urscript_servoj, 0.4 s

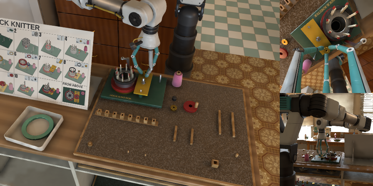R joints 69 47 -79 118 -107 93 42, 396 -129 872, 1 -2 -100, -89 -45 0, 19, tips 0 -15 199, 15 6 199, -14 9 199. Torso joints 372. Base. Camera 1184 8 1583, -68 -13 -72, -23 97 4
servoj([1.2118, 0.8257, -1.3719, 2.0558, -1.8615, 1.6286, 0.7342])
rq_move(227)
set_thumb([0.000, -0.015, 0.199])
set_index([0.015, 0.006, 0.199])
set_middle([-0.014, 0.009, 0.199])
set_torso([0.372])
set_base([0.000, 0.000, 0.0000])

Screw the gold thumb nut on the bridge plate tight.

servoj([1.1345, 0.8123, -1.2785, 2.0587, -1.8987, 1.6889, 1.7333])
rq_move(249)
set_thumb([0.000, -0.005, 0.195])
set_index([-0.002, 0.002, 0.193])
set_middle([0.001, -0.002, 0.193])
